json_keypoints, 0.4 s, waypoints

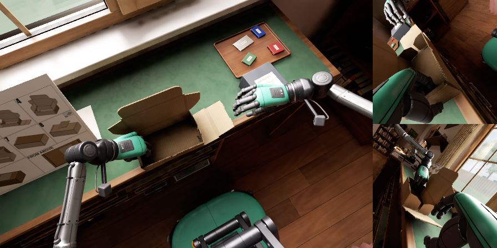R 426 -221 866, 19 53 -83, 31 77 56, 42, tips 14 19 124, 21 75 125, 4 76 125, -9 31 85, -27 75 108. L 473 141 806, 8 3 -100, 6 100 3, 5, tips 16 -37 124, 23 -56 124, 6 -56 123, -10 -43 54, -22 -42 51. Base. Camera 256 43 1476, 34 -12 -93, -45 -89 -5
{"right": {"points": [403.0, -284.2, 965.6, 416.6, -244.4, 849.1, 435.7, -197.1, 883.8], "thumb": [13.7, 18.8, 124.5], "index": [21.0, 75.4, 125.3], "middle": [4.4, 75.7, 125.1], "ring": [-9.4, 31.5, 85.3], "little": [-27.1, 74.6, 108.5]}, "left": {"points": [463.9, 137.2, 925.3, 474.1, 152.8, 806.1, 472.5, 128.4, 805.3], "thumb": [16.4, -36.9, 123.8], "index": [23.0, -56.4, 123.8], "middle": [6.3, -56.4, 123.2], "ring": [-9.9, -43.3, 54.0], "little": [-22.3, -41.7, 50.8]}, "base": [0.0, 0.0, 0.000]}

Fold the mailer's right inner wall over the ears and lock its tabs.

{"right": {"points": [413.3, -272.3, 916.8, 428.2, -243.4, 797.3, 456.4, -197.9, 827.6], "thumb": [13.8, 18.9, 124.5], "index": [23.8, 75.4, 125.3], "middle": [6.3, 75.6, 125.1], "ring": [-10.4, 40.3, 65.9], "little": [-21.9, 39.3, 61.6]}, "left": {"points": [466.3, 138.4, 914.2, 473.8, 152.1, 794.8, 472.6, 132.2, 794.1], "thumb": [16.8, -54.8, 117.6], "index": [22.3, -51.9, 122.2], "middle": [6.0, -52.2, 121.7], "ring": [-10.0, -43.4, 55.9], "little": [-21.7, -41.5, 51.1]}, "base": [0.2, 0.0, 0.000]}
